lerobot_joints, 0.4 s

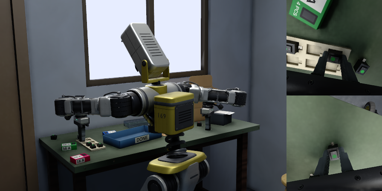R joints 102 135 -103 113 -100 89 142, 118 -568 23, 0 0 -100, -28 96 0, 23. L joints 86 21 -92 75 -93 85 -51, 517 89 29, 0 0 -100, 96 -26 0, 30. Torso joints 332. Base. Camera -998 1183 557, 68 -72 -16, -73 -68 -3
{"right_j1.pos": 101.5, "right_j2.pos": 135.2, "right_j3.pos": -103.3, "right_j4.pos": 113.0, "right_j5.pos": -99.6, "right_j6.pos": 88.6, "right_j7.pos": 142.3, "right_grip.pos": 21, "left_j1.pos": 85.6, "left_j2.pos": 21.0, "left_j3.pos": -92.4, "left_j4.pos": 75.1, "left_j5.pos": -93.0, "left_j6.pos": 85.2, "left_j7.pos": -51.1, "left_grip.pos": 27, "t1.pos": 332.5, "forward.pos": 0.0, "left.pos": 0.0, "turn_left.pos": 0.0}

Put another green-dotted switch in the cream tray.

{"right_j1.pos": 101.4, "right_j2.pos": 135.3, "right_j3.pos": -102.8, "right_j4.pos": 113.1, "right_j5.pos": -99.4, "right_j6.pos": 88.9, "right_j7.pos": 142.3, "right_grip.pos": 15, "left_j1.pos": 85.4, "left_j2.pos": 20.9, "left_j3.pos": -92.5, "left_j4.pos": 74.9, "left_j5.pos": -93.1, "left_j6.pos": 85.0, "left_j7.pos": -51.1, "left_grip.pos": 36, "t1.pos": 332.4, "forward.pos": 0.0, "left.pos": 0.0, "turn_left.pos": 0.0}
